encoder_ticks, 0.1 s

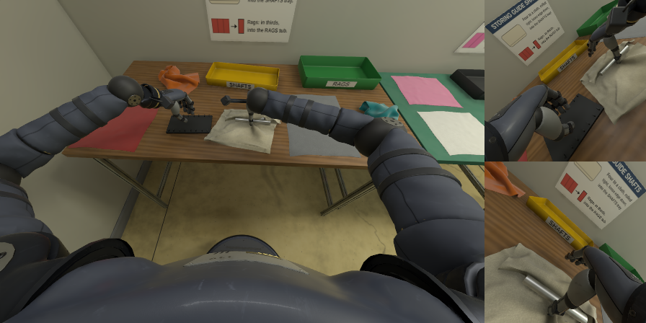R joints 73 16 -85 83 25 -70 76, 669 -7 880, 24 0 -97, 97 1 24, 96, tips 16 -11 123, 21 103 125, 4 105 125, -13 104 122, -28 103 103. L joints 60 61 -62 108 63 -51 26, 579 234 925, 11 -14 -98, -92 37 -16, 25, tips 15 -27 124, 21 -67 125, 4 -66 125, -12 -67 122, -28 -69 109. Torso joints 655. Base. Head 3 58. Camera 119 4 1351, 53 3 -85, 5 -100 0
2879,2235,1076,2992,2336,1254,2910,96,16,-11,123,21,103,125,4,105,125,-13,104,122,-28,103,103,2727,2746,1347,3273,2766,1467,2344,25,15,-27,124,21,-67,125,4,-66,125,-12,-67,122,-28,-69,109,655,0,0,2048,2082,2709

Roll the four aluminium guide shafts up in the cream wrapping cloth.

2880,2228,1080,2968,2341,1268,2899,96,15,-13,123,21,105,125,4,106,125,-13,107,121,-28,105,102,2726,2746,1347,3274,2766,1467,2344,25,15,-26,124,21,-67,125,4,-66,125,-12,-67,122,-28,-70,109,655,0,0,2048,2082,2708
